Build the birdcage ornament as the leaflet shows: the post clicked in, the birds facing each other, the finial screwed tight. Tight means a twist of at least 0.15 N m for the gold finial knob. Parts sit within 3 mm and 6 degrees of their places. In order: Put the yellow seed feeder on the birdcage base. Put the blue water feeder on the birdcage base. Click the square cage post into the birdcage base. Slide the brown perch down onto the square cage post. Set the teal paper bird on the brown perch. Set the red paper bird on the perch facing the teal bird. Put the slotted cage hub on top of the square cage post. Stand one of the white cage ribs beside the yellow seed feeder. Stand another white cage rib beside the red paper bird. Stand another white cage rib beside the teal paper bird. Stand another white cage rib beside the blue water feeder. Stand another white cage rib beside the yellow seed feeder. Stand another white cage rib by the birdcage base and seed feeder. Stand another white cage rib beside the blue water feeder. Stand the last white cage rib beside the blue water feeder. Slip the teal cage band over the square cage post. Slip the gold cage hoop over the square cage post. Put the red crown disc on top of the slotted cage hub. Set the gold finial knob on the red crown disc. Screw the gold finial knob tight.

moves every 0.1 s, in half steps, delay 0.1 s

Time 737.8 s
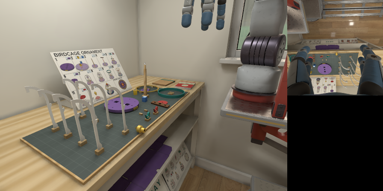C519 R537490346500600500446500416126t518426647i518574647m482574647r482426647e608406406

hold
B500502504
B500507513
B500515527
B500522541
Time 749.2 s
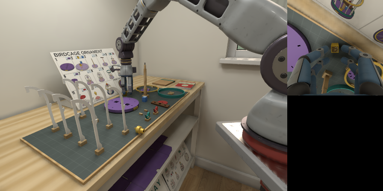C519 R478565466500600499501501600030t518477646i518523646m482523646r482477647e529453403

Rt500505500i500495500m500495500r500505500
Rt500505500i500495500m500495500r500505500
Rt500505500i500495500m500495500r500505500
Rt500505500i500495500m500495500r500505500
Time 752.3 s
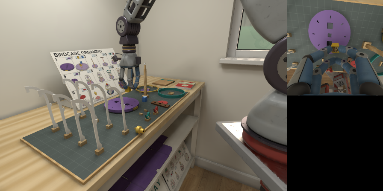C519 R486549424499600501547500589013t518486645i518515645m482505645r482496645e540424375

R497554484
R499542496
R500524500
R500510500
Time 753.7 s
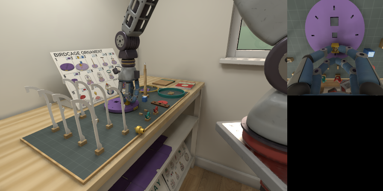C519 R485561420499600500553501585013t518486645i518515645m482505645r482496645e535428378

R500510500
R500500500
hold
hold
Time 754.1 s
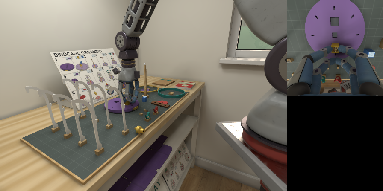C519 R485561420498600500553501585013t518486645i518515645m482505645r482496645e534428378

hold
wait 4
R502502501
R500504500
R501504498
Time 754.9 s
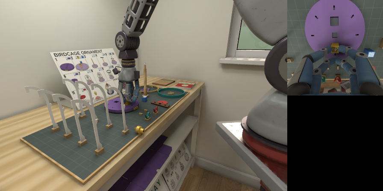C519 R485562420498600500553501585013t518486645i518515645m482505645r482496645e534428378

hold
R500506500
R500508500
R500508500
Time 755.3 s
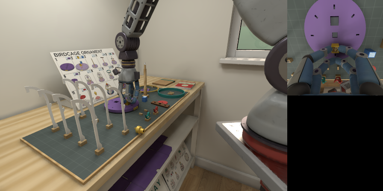C519 R485562420499600500553501585013t518486645i518515645m482505645r482496645e534429378

R500508500
R500508500
hold
hold
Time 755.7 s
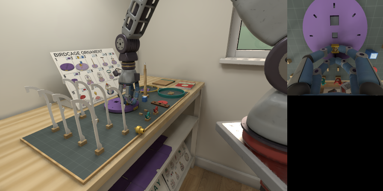C519 R485564419499600500553501585013t518486645i518515645m482505645r482496645e533430379

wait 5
Rt500517492i500474487m500476485r500524485
Rt500502499i500497499m500497499r500503499
Rt500499500i500500501m500501500r500499500
Ri500501500
Rt500500499
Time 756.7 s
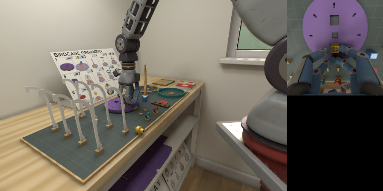C519 R485564419499600500553501585016t518484646i518517646m482507646r482494646e533430379

Rt500500499i500500499m500500499r500500499
Rt500496500i500503500m500503500r500497500
Rt500490501i500509500m500511501r500489501
Rt500489501i500510500m500515501r500484501
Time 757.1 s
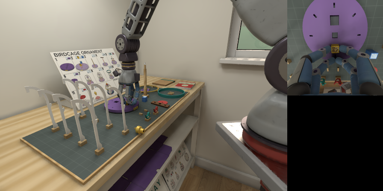C519 R485564419499600500553501585020t518483645i518518646m482508645r482493646e533430379

Rt500494501i500506501m500513501
Rt500499500i500501500
Rt500502500i500498500r500496500
Rt500503500i500497500m500502500
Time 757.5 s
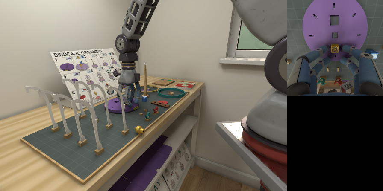C519 R485564419499600500553501585037t518473646i518527647m482522647r482478647e533430379

Rt500502500
hold
hold
R500492500
R502480501
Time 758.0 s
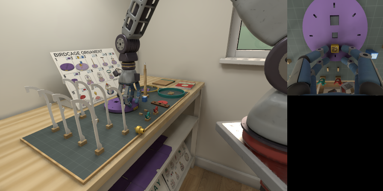C519 R485564419499600500553501585032t518476646i518524647m482524647r482476647e534429379

R508462507500502500500
R518448516
R530436530501502498500
R541438542501502498500
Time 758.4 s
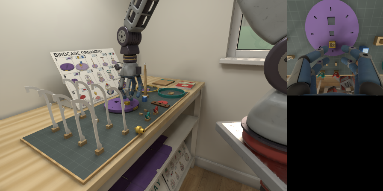C519 R488555422499600500554501584032t518476646i518524647m482524647r482476647e537426377

R553456552
R560482556500504500500
R558508556501504498500
R550522549
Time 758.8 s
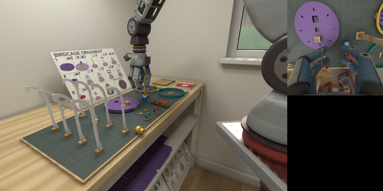C519 R499548433499600500556501583032t518476646i518524647m482524647r482476647e546422378

R535526536501502498500
R523520522
R512510510
R503504503
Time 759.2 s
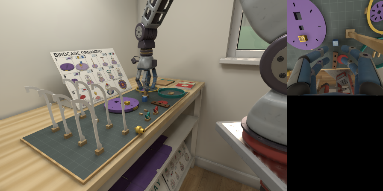C519 R505553439500600500557500582032t518476646i518524647m482524647r482476647e547425384

hold
hold
R500508500
R500518500
R500534500500498500500
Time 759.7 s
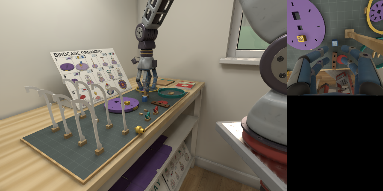C519 R506553439500600500557500582032t518476646i518524647m482524647r482476647e547425384

R498544499
R498546499
R500540500
R500526500
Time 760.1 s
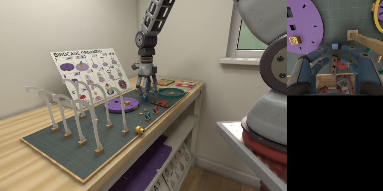C519 R505561439500600500556500583032t518476646i518524647m482524647r482476647e544429388

R500516500
hold
hold
Rt500501500i500498500m500498500r500502500
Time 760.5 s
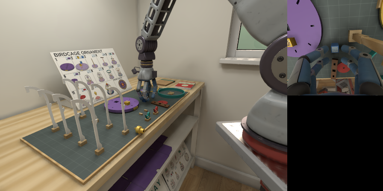C519 R505565439500600500556500583032t518476646i518524647m482524647r482476647e543431390

R500500500t500504500i500495500m500495500r500505500
Rt500504500
Rt500504500i500495500m500495500r500505500
Rt500504500i500495500m500495500r500505500
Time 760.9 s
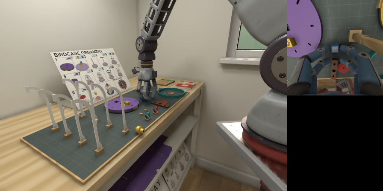C519 R505565439500600500556500583024t518480646i518520647m482520647r482480647e543431390

Rt500504500i500495500m500495500r500505500
Rt500504500i500495500m500495500r500505500
Rt500499500i500499500m500495500r500505500
Rt500499500m500495500r500505500
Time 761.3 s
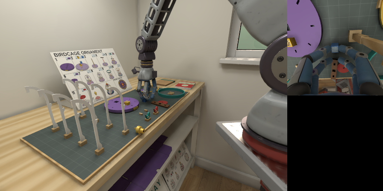C519 R505565439500600500556500583018t518483647i518516647m482514647r482486647e543431390

Ri500500499m500495500r500505500
Rm500495500r500505500
Rm500495500r500505500
Rm500495500r500505500
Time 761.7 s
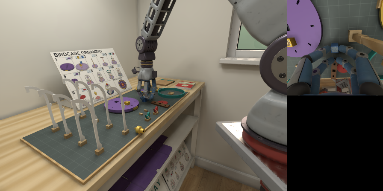C519 R505565439500600500556500583019t518482647i518517646m482508647r482492647e543431390

Rt500512495i500483493m500484492r500516492
Rt500525488i500466482m500469479r500531479
Rt500533481i500456470m500459466r500541466
Ri500458471m500460468r500540468
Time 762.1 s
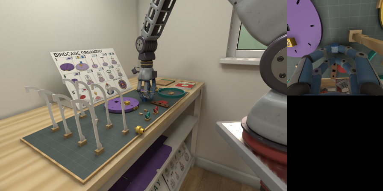C519 R505565439500600500556500583014t518484646i518514645m482505646r482495645e543431390

Ri500458472r500539469
Rt500530483m500461469
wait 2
R500494500
R496486499
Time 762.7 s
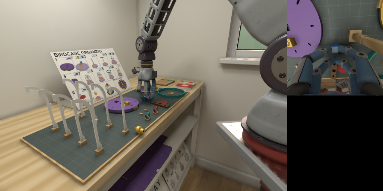C519 R505565439500600500556500583013t518485645i518514645m482505645r482496645e543431390

R489470496
R477454493
R460438487500498500500
R445432483
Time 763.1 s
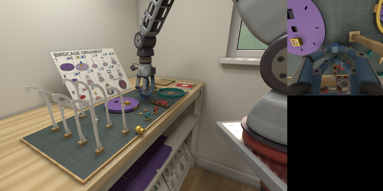C519 R503560439500600500556500583013t518485645i518514645m482505645r482496645e544428387

R429438478
R416456474
R406480473500498500500
R406502473
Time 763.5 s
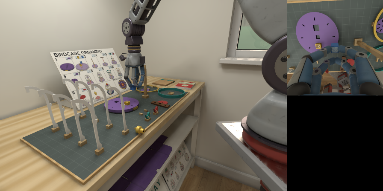C519 R489547434500600501556500583013t518485645i518514645m482505645r482496645e541426380

R421526477500498500500
R441546481
R468556490500498500500
R487554496
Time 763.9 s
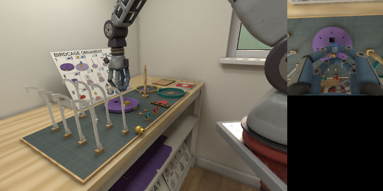C519 R473552429501600501555499584013t518485645i518514645m482505645r482496645e531432380

R496540499
R498524499
hold
hold
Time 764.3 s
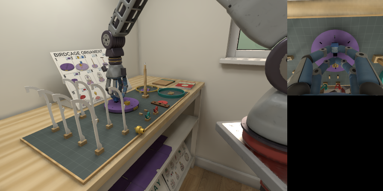C519 R471560429501600501554499584013t518485645i518514645m482505645r482496645e527436382

hold
hold
R501500503497498501500
R501502503496498501500
R501504503
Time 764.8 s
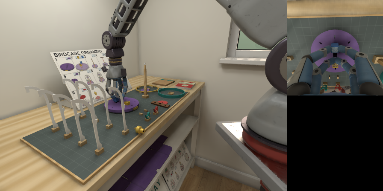C519 R471560429500600500554500584013t518485645i518514645m482505645r482496645e527436382

R500506500
R500506500
R500508500
R500508500
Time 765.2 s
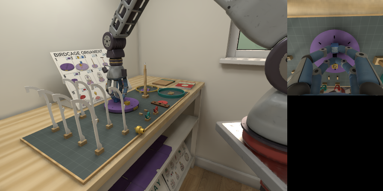C519 R471561429500600499553501585013t518485645i518514645m482505645r482496645e527437383

R501512498
R500500500
hold
hold
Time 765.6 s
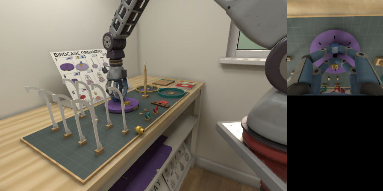C519 R471562429500600499553501585013t518485645i518514645m482505645r482496645e527437383

hold
hold
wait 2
R501502498
hold
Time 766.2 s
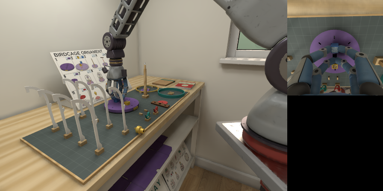C519 R471562429500600499553501585013t518485645i518514645m482505645r482496645e527437383

R499502497
hold
hold
R500502500
hold
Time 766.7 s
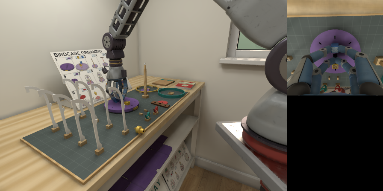C519 R471562429500600499553501585013t518485645i518514645m482505645r482496645e526437383

R500504500
R500504500
R500506500
R500508500
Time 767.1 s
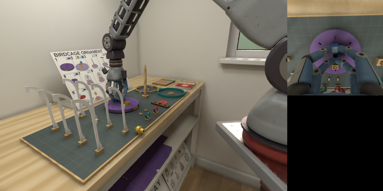C519 R471563429500600499553501585013t518485645i518514645m482505645r482496645e526438383

R500508500
hold
R500502500
hold
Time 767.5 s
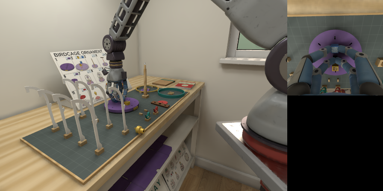C519 R471564429500600499553501585013t518485645i518514645m482505645r482496645e526438384

hold
Rt500516493i500476489m500478487r500522487
Rt500499500i500499500m500499500r500501500
Ri500500501m500501500r500499500
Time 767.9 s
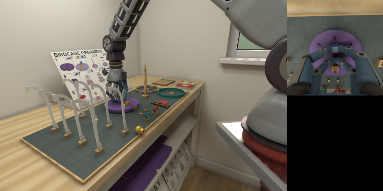C519 R471564429500600499553501585014t518484646i518514646m482505645r482495645e526438384

Ri500500499
Rt500500499i500500499m500500499r500500499
Rt500499500i500500499
Rt500496500i500504500m500504500r500496500
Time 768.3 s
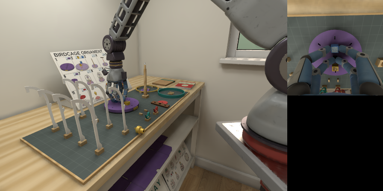C519 R471564429500600499553501585019t518482646i518517646m482507646r482493646e526438384

Rt500490500i500509500m500512500r500488500
Rt500491501i500510501m500515501r500484501
Rt500495501i500505501m500513501
Rt500500501
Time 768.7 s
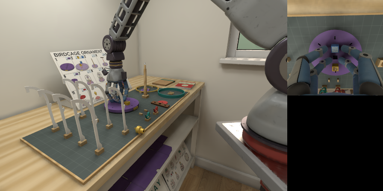C519 R471564429500600499553501585035t518473646i518525646m482519646r482481646e526438384

Rt500502500i500499500
Rt500503500
hold
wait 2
R502488501
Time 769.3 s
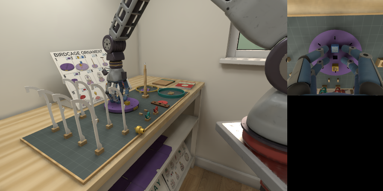C519 R471564429500600499553501585033t518476647i518525646m482523647r482477647e526438384

R505472504i500499500
R513446511
R526424519t500501500m500499500r500501500
R540406527t500503499i500496499m500496499r500504499
